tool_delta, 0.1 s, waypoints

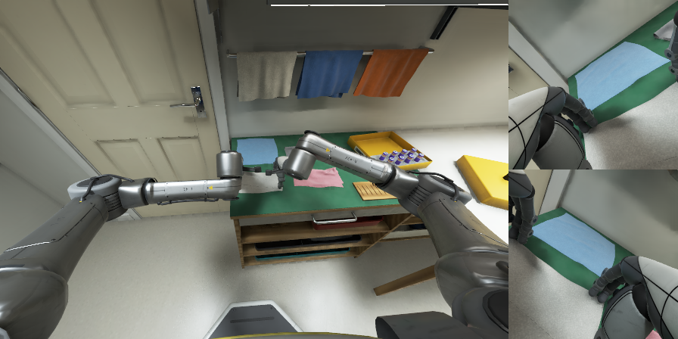R 101 543 481, -6 100 7, -2 -7 100, 67, tips 12 10 134, 25 93 136, 6 93 135, -12 94 131. L -62 544 490, 3 100 8, 10 8 -99, 73, tips 11 -5 134, 25 -94 136, 7 -94 135, -12 -95 131. Base. Head -4 45. Camera 563, 0 71 70, 100 0 0

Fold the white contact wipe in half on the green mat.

R501495501499500500512t499492500i500502500m500503500r500501500 L500505501499500500506t499505500i500499500m500498500r500498500 B500501500 E502500
